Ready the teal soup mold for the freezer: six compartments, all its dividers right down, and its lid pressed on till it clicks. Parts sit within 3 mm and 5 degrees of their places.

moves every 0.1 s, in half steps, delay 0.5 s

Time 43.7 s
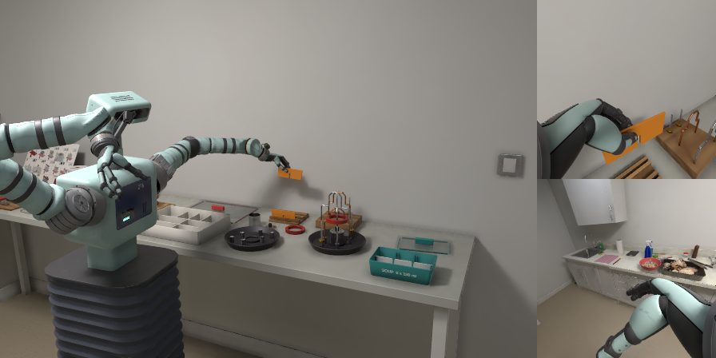C514 R423567514573567483467512406081t513490603i518589604m503590605e330550524 L519628794555576465442505419000t515463602i519451604m504454602e416591758

B551495501
B556495501
B560494501
B565493501
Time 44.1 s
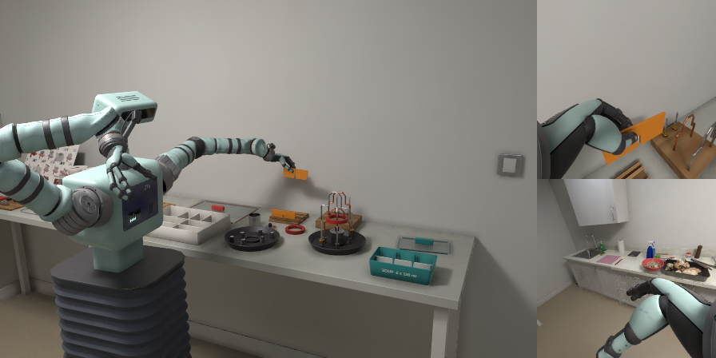C514 R432567510573566483467512406081t513490603i518589604m503590605e338550520 L528628790556575465442505419000t515463602i519451604m504454602e423591755

B567493501
B569493501
B569493501
B568493501
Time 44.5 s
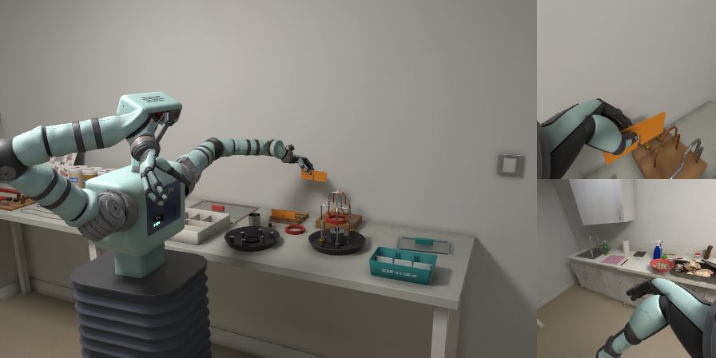C514 R454567499573567483468512406081t513490603i518589604m503590605e357550510 L549628780556576465442505419000t515463602i519451604m504454602e442591745

B566494501
B563494501
B559494501
B554494500
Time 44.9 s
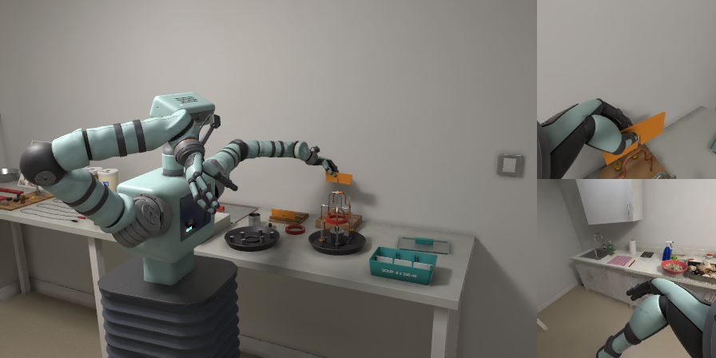C514 R481567486573567484468512406081t513490603i518589604m503590605e384551497 L575628767556576466442505418000t515463602i519451604m504454602e468591732

B549495500
B542496501
B534497501
B525498500
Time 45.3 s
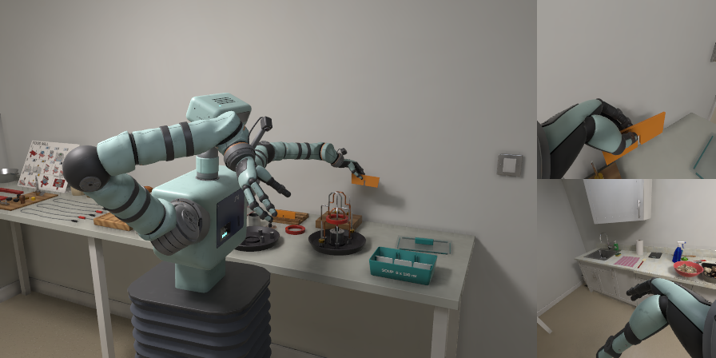C514 R511568472573567484468512406081t513490603i518589604m503590605e417550481 L604628753556576466443505418000t515463602i519451604m504454602e499591716

B517498500
B509499500
hold
hold
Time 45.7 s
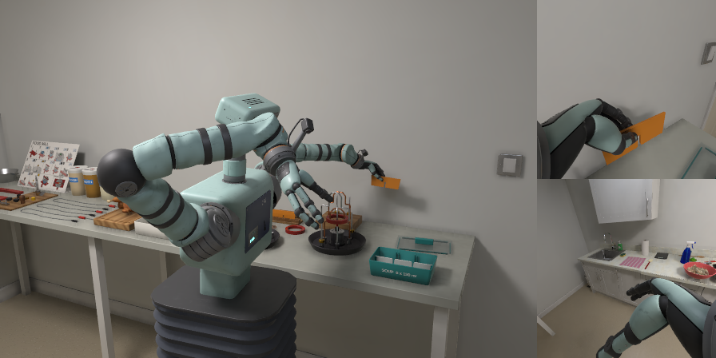C514 R527568464573567484468512406081t513490603i518589604m503590605e430551474 L619628745556576466443505418000t515463602i519451604m504454602e513591709

hold
hold
hold
hold
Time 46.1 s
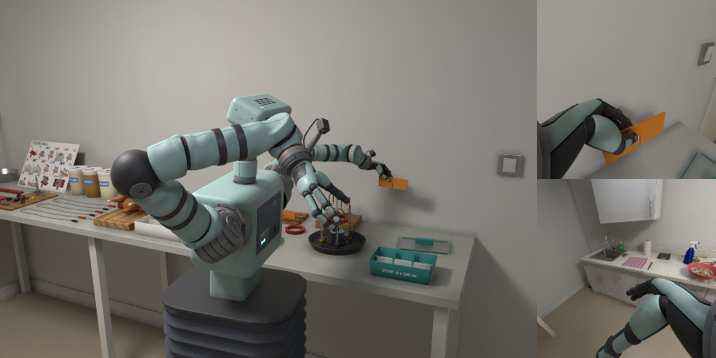C514 R532567461573567484468512406081t513490603i518589604m503590605e438551470 L625628743556576466443505418000t515463602i519451604m504454602e520591706

hold
hold
hold
L498496499
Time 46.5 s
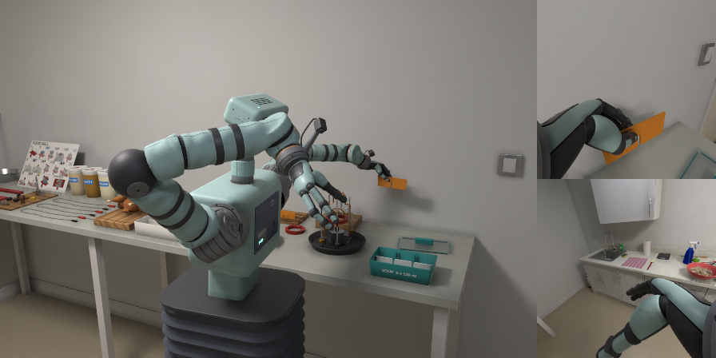C514 R531567462573567484468512406081t513490603i518589604m503590605e438550470 L624628743556576466443505418000t515463602i519451604m504454602e521591706

L504502501502498499500
L513512504506496495500
L524520505509494490500e515520498
L532524503513492485500e519530499
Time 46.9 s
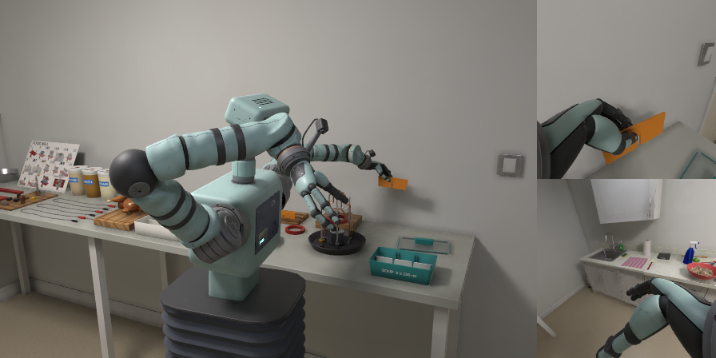C514 R532567462573567484468512406081t513490603i518589604m503590605e438550470 L624628743556576466443505418000t515463602i519451604m504454602e521591706

L541524495516496482500e524526495
L552520479517502478500e534522491
L561514463518508474500
Re500498500 L564502444517516471500e541524487
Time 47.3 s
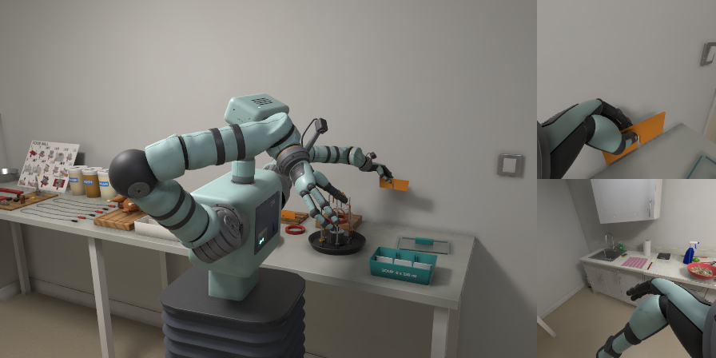C514 R532567462573567484468512406081t513490603i518589604m503590605e438550470 L627631744558575469445509417000t515463602i519451604m504454602e522592706

Re500496500 L563498426515524471500e542522485
Re499496502 L555494416512530472500e540516484
L545492409509534477500e536510483
Re502500501 L534492410507536483500e534504485
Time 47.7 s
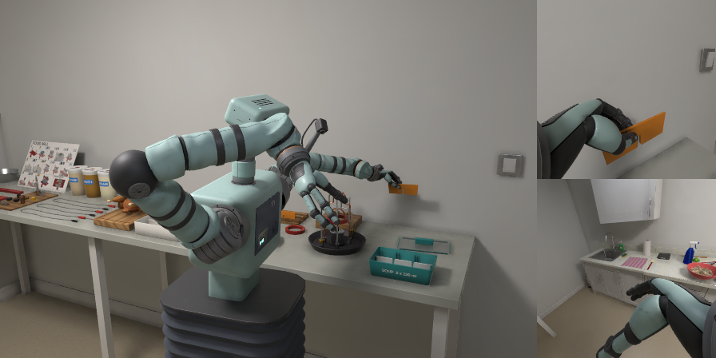C514 R532567462573567484468512406081t513490603i518589604m503590605e438551470 L639636741571567478448529420000t515463602i519451604m504454602e530599704

L523490421506532487500e529498487
L514490437503526490500e520496489
L505494460502518494500
L499496481
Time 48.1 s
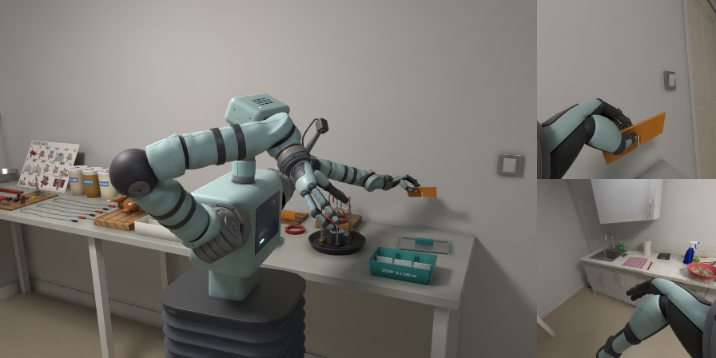C514 R532567462573567484468512406081t513490603i518589604m503590605e438550471 L651636725578555470441546433000t515463602i519451604m504454602e537602701

hold
hold
hold
hold
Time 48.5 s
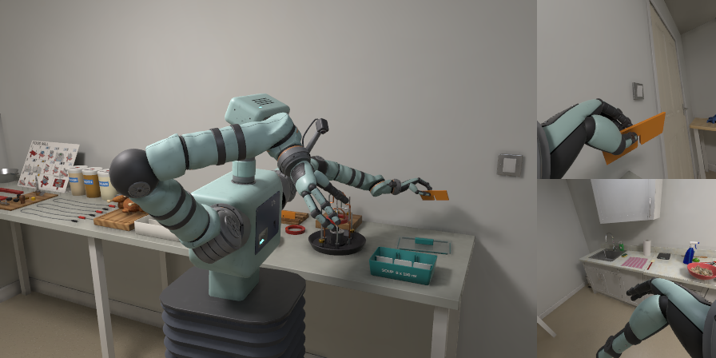C514 R532568461573567484468512406081t513490603i518589604m503590605e438550471 L657635709574550454433554450000t515463602i519451604m504454602e544603698

hold
hold
L496494499
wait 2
L496496499
L497496497500502500500
L499496489499504502500
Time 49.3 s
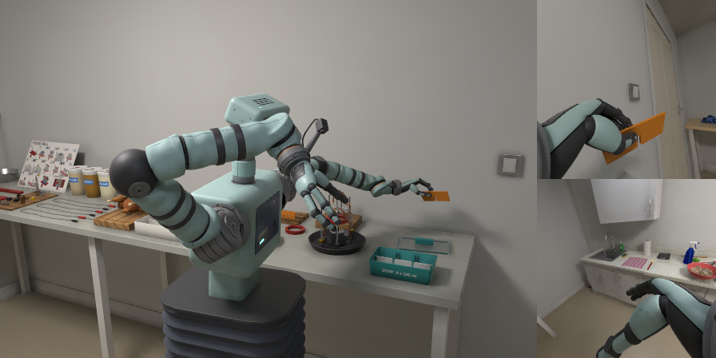C514 R532567461573567484468512406081t513490603i518589604m503590605e438550471 L657635708574550454432554450000t515463602i519451604m504454602e544603698

L503494476499510504500
L503492459498518506500
L504494443499524510500e520478489
L502494428501532513500e527472485
L497494416500540515500e528478483
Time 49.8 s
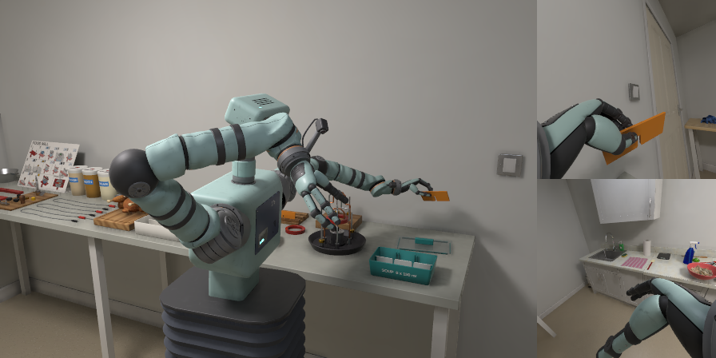C514 R532567461573567484468512406081t513490603i518589604m503590605e438550471 L657635708573550453432554450000t515463602i519451604m504454602e543603698

L490500405501548517500e533482480
Re502500501 L478502394504556522500e536484475
L464506388505566524500e541488472
Re502500501 L446514393510572524500e543488467
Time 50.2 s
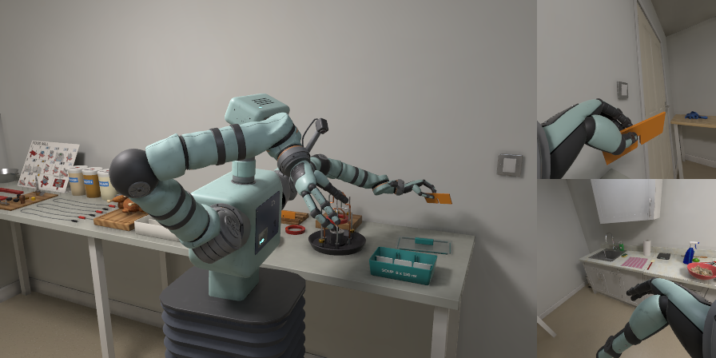C514 R532567462573567484468512406081t513490603i518589604m503590605e438550471 L658635697562553443422549461000t515463602i519451604m504454602e548598695

L432514412514572523500e540484468
L425514441517566521500e531484473
Re500502500 L428510469516554517500e521484479
L441506489513538512500e512486487
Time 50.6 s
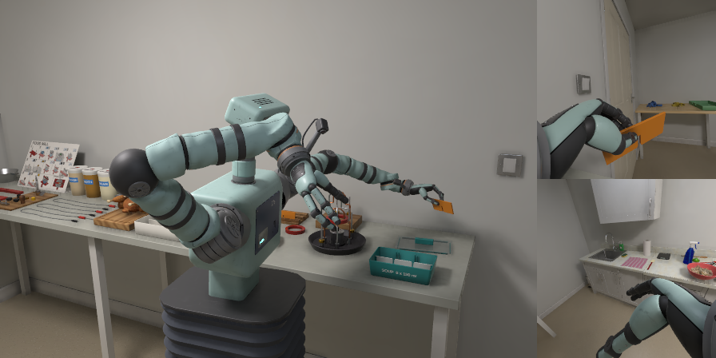C514 R532567461573567484468512406081t513490603i518589604m503590605e438550471 L654636675528561426407537495000t515463602i519451604m504454602e555595690

L461500499509524507500e507488491
L479498500503512503500
L492496500
hold
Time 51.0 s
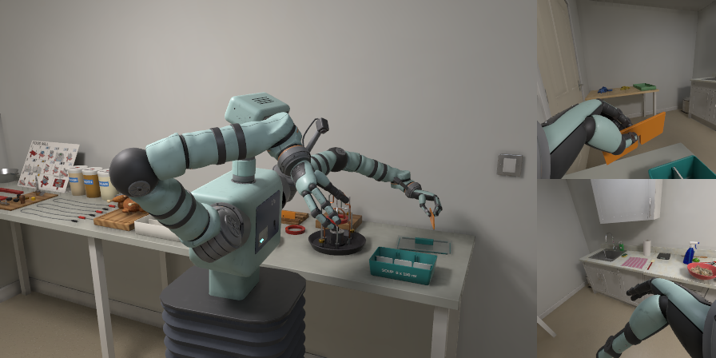C514 R532568461573567484468512406081t513490603i518589604m503590605e438550470 L638641659481570431412519544000t515463602i519451604m504454602e561591685

hold
L493510488
L486528475
L481544463499502498500
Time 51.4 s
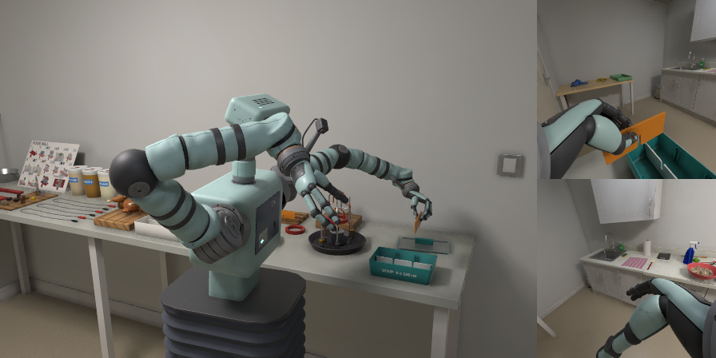C514 R532567461573567484468512406081t513490603i518589604m503590605e438550471 L631642659468572439419513557000t515463602i519451604m504454602e562589684

L480554455
L478556454498500499500
L479552458
L484540468
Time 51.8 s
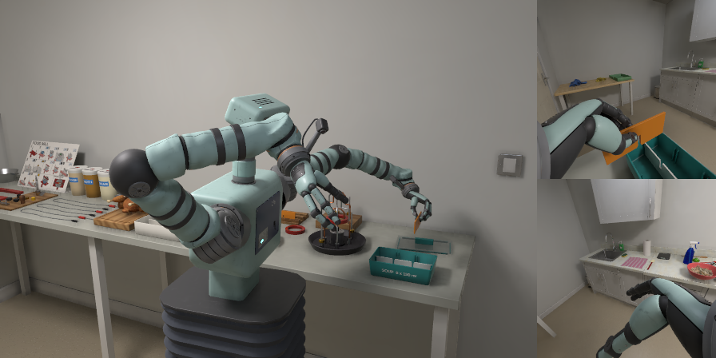C514 R532567461573567484468512406081t513490603i518589604m503590605e438550471 L630644658468572438419513557000t515463602i519451604m504454602e561590685

L490524478
L493510488
hold
hold
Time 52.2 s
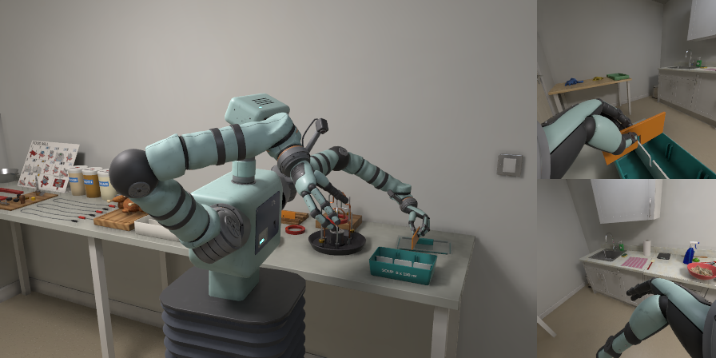C514 R532567461573567484468512406081t513490603i518589604m503590605e438550471 L627655649468571438420514558000t515463602i519451604m504454602e561592685

hold
hold
L498498499
L497502497
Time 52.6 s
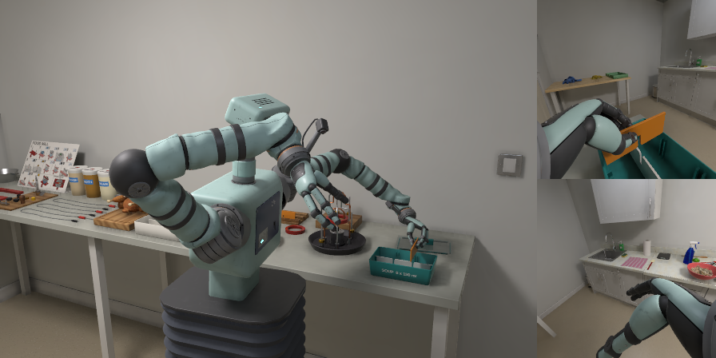C514 R532567461573567484468512406081t513490603i518589604m503590605e438550471 L625661644468571438420514558000t515463602i519451604m504454602e562594685

L497506497
L497506497498500499500
L497506497
L497508497
L497508497
L497506497
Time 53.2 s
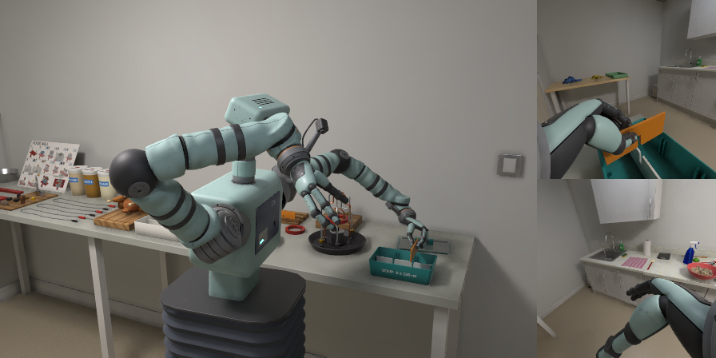C514 R532567461573567484468512406081t513490603i518589604m503590605e438550471 L625662644468571438420514558000t515463602i519451604m504454602e562594685

L496506499
L498508499
L498508499
L498508499
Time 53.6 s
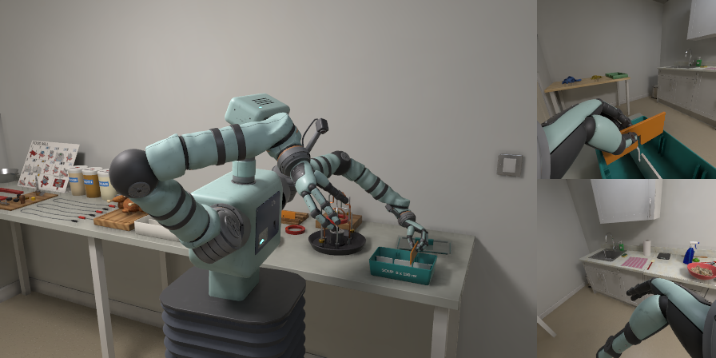C514 R532567461573567484468512406081t513490603i518589604m503590605e438550471 L624664644468571437420515558000t515463602i519451604m504454602e563595684

L498508499
L498508499
L498508499
L498508499
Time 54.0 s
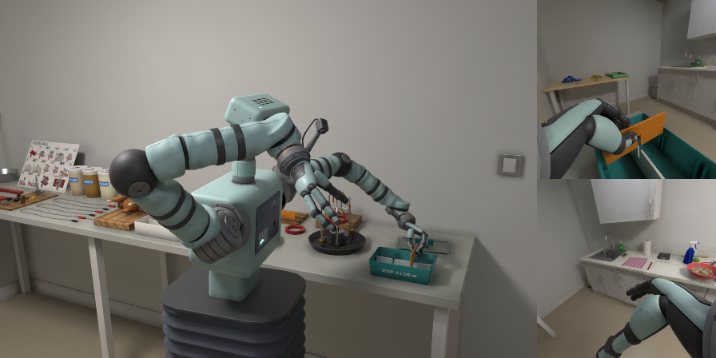C514 R532567461573567484468512406081t513490603i518589604m503590605e438550471 L624667643468571437420515558000t515463602i519451604m504454602e563597684

L498508499
L498508499
L498508499
L498508499
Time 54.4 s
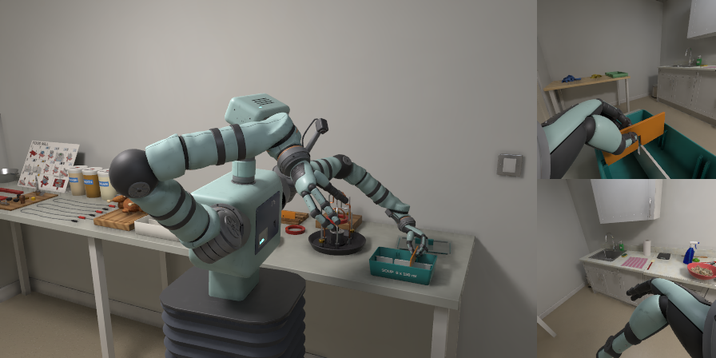C514 R532567461573567484468512406081t513490603i518589604m503590605e438550471 L624669643468571437420515558000t515463602i519451604m504454601e564599683

L498508499
L499508498
L499508498
L499508498
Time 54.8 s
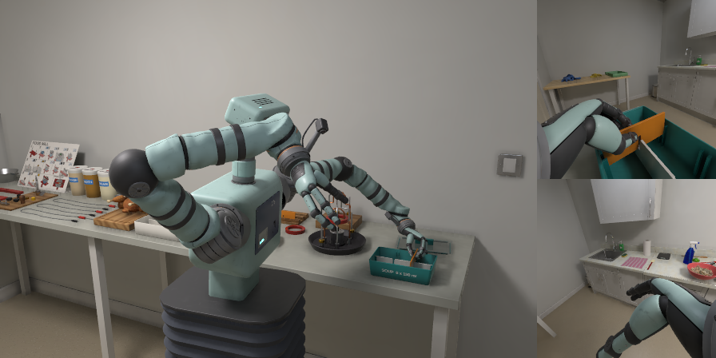C514 R532567461573567484468512406081t513490603i518589604m503590605e438550471 L624672644468571437420515558000t515463602i519451604m504454601e565601682

L498508499
L498508499
L498508499
L498508499
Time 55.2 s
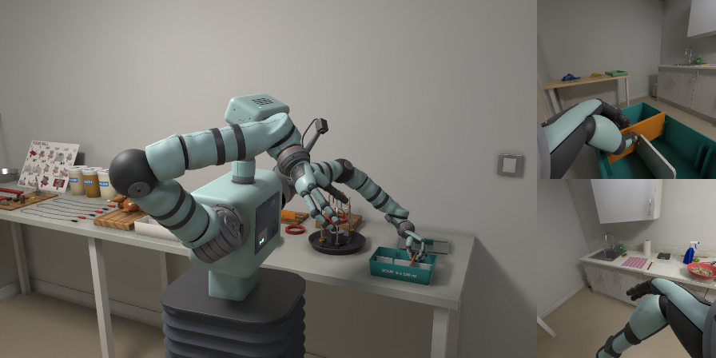C514 R532567461573567484468512406081t513490603i518589604m503590605e438550471 L624674644468571437420515558000t515463602i519451604m504454601e565602682

L498504499
hold
hold
Lt500492496i500504498m500503498
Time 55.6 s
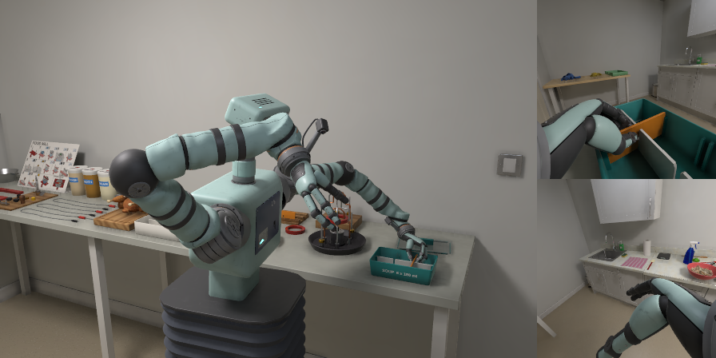C514 R532567461573567484468512406081t513490603i518589604m503590605e438550471 L624677643468571437420515558000t515463602i519451604m504454601e566604681

Lt500501500i500501500m500501500
Li500499500m500499500
Lt500501500i500498500m500498500
Lt499501500i500497500m500498500
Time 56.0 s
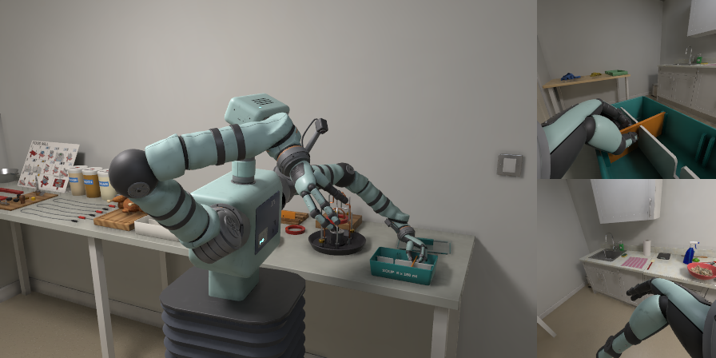C514 R532568461573567484468512406081t513490603i518589604m503590605e438550471 L624678643468571437420515558000t515464602i519450604m504454601e566606680

L496494499t499502500i500497500m500497500
L496478499t498511501i500494501m500493502
L498458499i499492501m500493502
L498436499t498509501i499493501m500495502
L496422499t499505501i499497501m500497502
L496422499i500501501
L498430499i500503500
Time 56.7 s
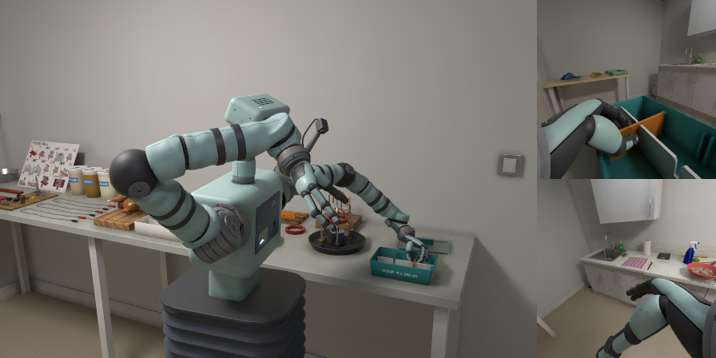C514 R532567461573567484468512406081t513490603i518589604m503590605e438550471 L624678643468571437420515558004t515466602i519448604m504451602e566605681

L498446499
L498462499
L498478499
hold
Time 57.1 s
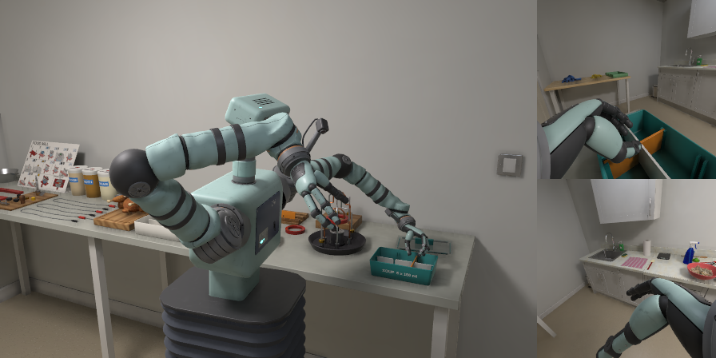C514 R532567461573567484468512406081t513490603i518589604m503590605e438550471 L624664643468571437420515558023t513477604i518440605m503444605e562594685

hold
L498498499
L498496499
R496490499e495486509 L498488499e501494498
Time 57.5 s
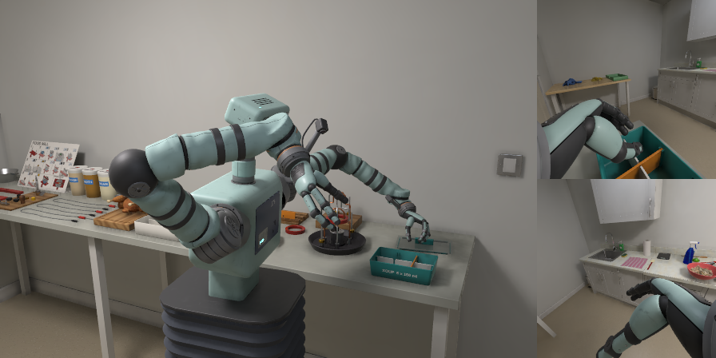C514 R532567461573567484468512406081t513490603i518589604m503590605e438550471 L624654643468571437420515558023t513478604i518443605m503443605e560590686

R494476500e490464520 L498474499e498484501
R494462500e486446525 L496460501e495474503
R493452502e490438528 L496450501e493468504
R494446500e492438527 L496448501e493466504
R496450499e494442521 L498450499e495466503
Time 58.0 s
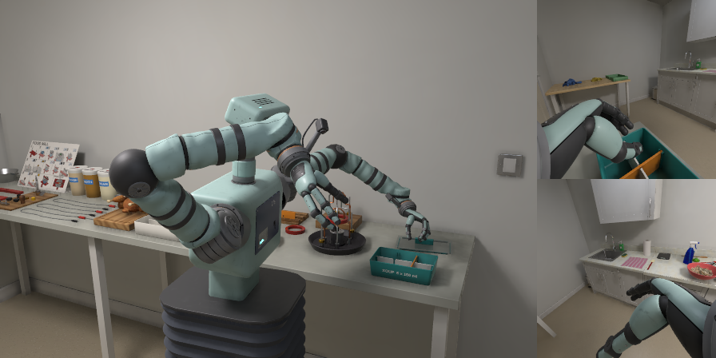C514 R532567461573567484468512406081t513490603i518589604m503590605e438550471 L624654643468571437420515558023t513478604i518443605m503443605e559590686

R499458498e496446515 L499456498e498468501
R499462496e497450512 L499460498e498468499
R499460498e497452510 L499460498e498468499
R498460499e497452510 L498460499e498468499
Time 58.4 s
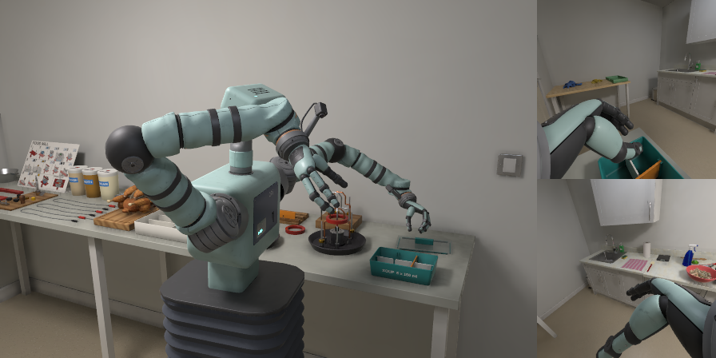C514 R531558462573567484468512406081t513490603i518589604m503590605e435540476 L624644644468571437420515558023t513478604i518443605m503443605e558584687

R498460499e497450512 L498458499e498466499
R496460499e499450510 L496460499e498466499
R496460499e497450510 L498458499e498466499
R499462498e499450512 L498460499e500466500
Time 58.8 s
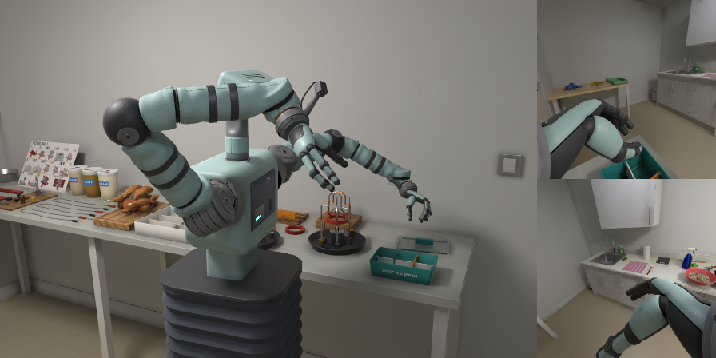C514 R531549461573567484468512406081t513490603i518589604m503590605e434528480 L624635644468571437420515558023t513478604i518443605m503443605e557576688

R499470498e499452510 L499470498e501472498
R499482498e500468508 L499482498
Re500486506
hold
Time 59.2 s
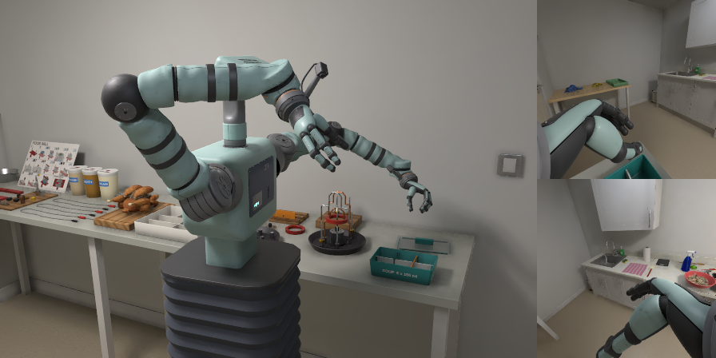C514 R532539462573567484468512406081t513490603i518589604m503590605e434514483 L624625644468571437420515558023t513478604i518443605m503443605e556567688

hold
R496496499
hold
B497501500
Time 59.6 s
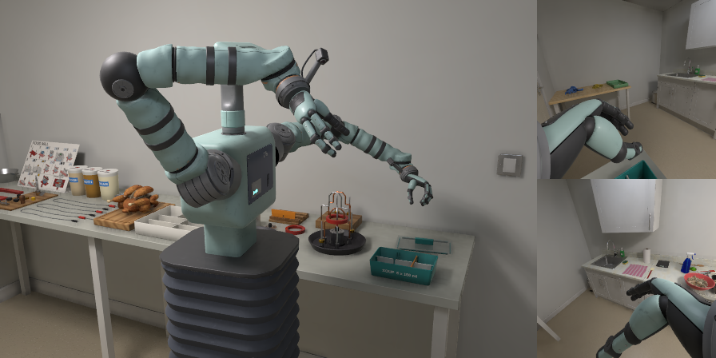C514 R532535461573567484468512406081t513490603i518589604m503590605e434507485 L624622644468571437420515558023t513478604i518443605m503443605e556563688

B490502502
B479504504
B468506506
B458508507
B450509509
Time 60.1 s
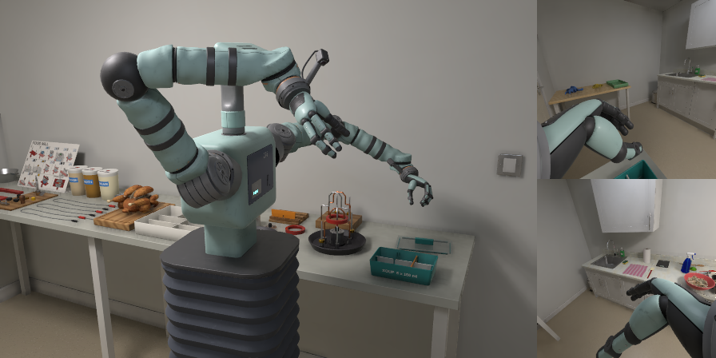C514 R532535461573567484468512406081t513490603i518589604m503590605e434507485 L624622644468571437420515558023t513478604i518443605m503443605e556563688

B443510510
B439511511
B437512512
B436512512
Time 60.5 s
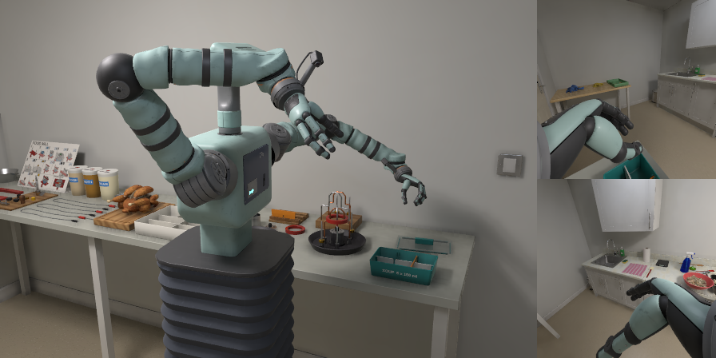C514 R528536465572567485469512406081t513490603i518589604m503590605e426507489 L618622648468571437419514557023t513478604i518443605m503443605e547563693

B438511511
B441511510
B446510510
B454508509
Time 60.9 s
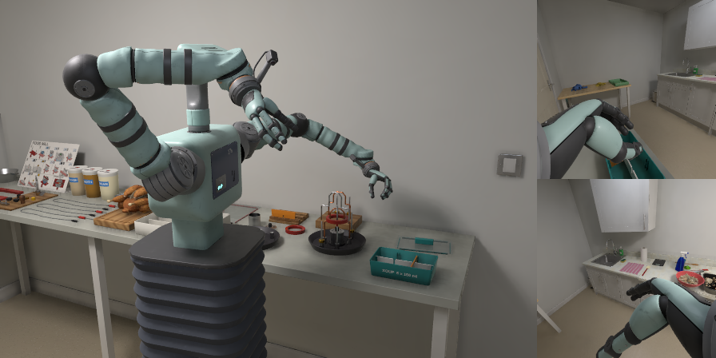C514 R507535481573567487472512405081t513490603i518589604m503590605e408507500 L592621667471571436417515554023t513478604i518443605m503443605e523563708

B463507507
B473505504
B484503503
hold
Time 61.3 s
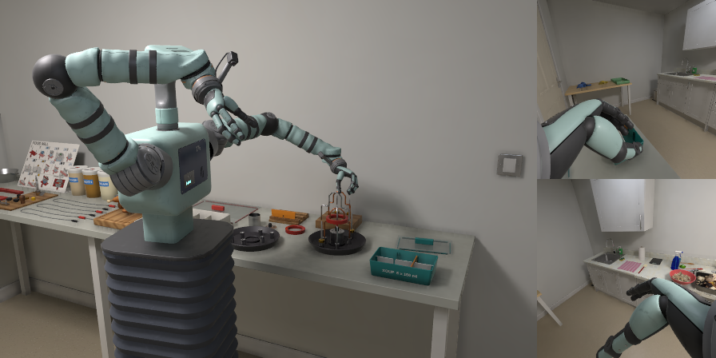C514 R484535498574567490476512404081t513490603i518589604m503590605e383507514 L563622686473571435415515551023t513478604i518443605m503443605e489563726

hold
hold
hold
hold
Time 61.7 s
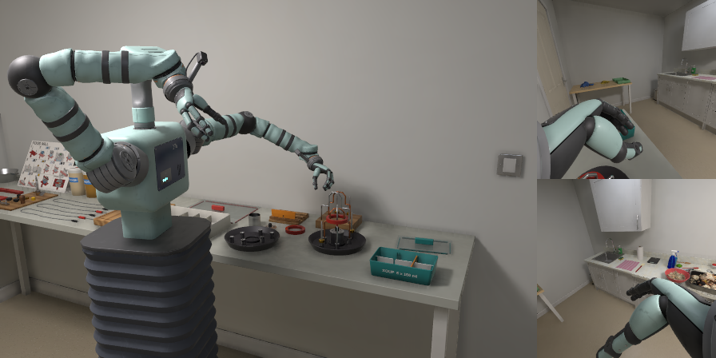C514 R471535506574566491478512403081t513490603i518589604m503590605e374507519 L546621696474571434414515549023t513478604i518443605m503443605e476563732

hold
L485498516500492500500
L481508530502484501500e477484514
L477514545501476502500e467480520
